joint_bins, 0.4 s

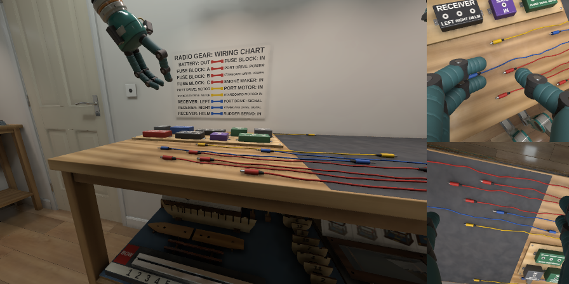R joints 22 127 26 105 129 -98 -56, 387 -348 248, 0 0 -100, 0 100 0, 126, tips 0 -75 146, 12 74 147, -12 74 147. L joints 105 70 -51 93 -79 75 -73, 606 143 204, 33 -47 -81, -58 -78 22, 31, tips 0 28 145, 12 -20 146, -12 -20 146. Torso joints 394. Base. Head 0 13. Camera 190 0 123, 98 0 -22, 0 -100 0

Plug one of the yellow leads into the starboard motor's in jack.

138 117 126 131 128 128 143 255 128 128 128 128 128 128 128 128 128 128 128 128 128 128 128 128 36 128 129 130 128 123 130 128 123 130 128 128 128 128 128 128
